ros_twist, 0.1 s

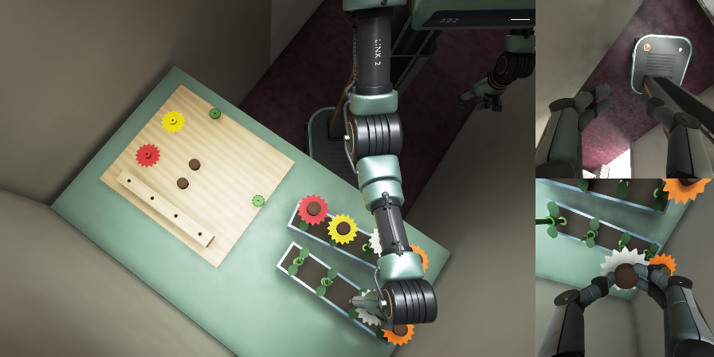R 653 -195 271, 9 2 -100, 21 98 4, 21, tips 0 -19 143, 12 19 146, -12 21 146. L 52 255 11, 1 3 -100, 1 -100 -3, 39, tips 0 29 145, 12 -28 147, -12 -28 147. Base. Camera 592 -433 1168, -25 1 -97, 3 100 1

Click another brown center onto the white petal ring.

right_twist: {linear: {x: 0.000, y: 0.000, z: 0.000}, angular: {x: 0.00, y: 0.00, z: 0.00}}
right_gripper: {position: 0.006}
right_thumb: {thumb_x: 0.000, thumb_y: 0.000, thumb_z: 0.000}
right_index: {index_x: 0.000, index_y: 0.000, index_z: 0.000}
right_middle: {middle_x: 0.000, middle_y: 0.000, middle_z: 0.000}
left_twist: {linear: {x: 0.000, y: 0.000, z: 0.000}, angular: {x: 0.00, y: 0.00, z: 0.00}}
left_gripper: {position: 0.040}
left_thumb: {thumb_x: 0.000, thumb_y: 0.000, thumb_z: 0.000}
left_index: {index_x: 0.000, index_y: 0.000, index_z: 0.000}
left_middle: {middle_x: 0.000, middle_y: 0.000, middle_z: 0.000}
cmd_vel: {linear: {x: 0.000, y: 0.000}, angular: {z: 0.00}}
